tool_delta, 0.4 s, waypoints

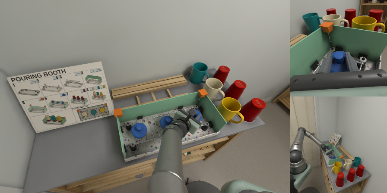R 243 594 361, 64 39 66, 72 0 -70, 34. Base. Camera 682, -1 78 62, 100 1 0

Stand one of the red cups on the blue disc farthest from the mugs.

R523502480501499499500 B500500500
